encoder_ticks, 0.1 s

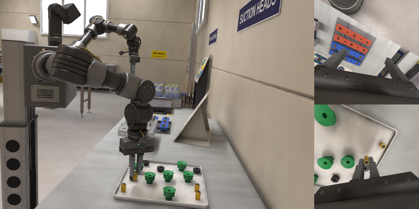R joints 108 71 -125 105 -72 1 13, 420 -519 51, 0 0 -100, -94 -34 0, 14. L joints -26 138 30 104 -73 39 134, 462 432 326, 0 0 -100, 0 100 0, 110. Torso joints 699. Base. Camera 328 -1397 450, 17 97 -18, 98 -16 7
3282,2854,630,3246,1230,2062,2192,14,1752,3617,2393,3231,1223,2492,3572,110,699,0,0,2048

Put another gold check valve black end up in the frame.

3280,2787,668,3310,1210,2070,2311,0,1751,3617,2393,3230,1223,2492,3571,110,699,0,0,2048
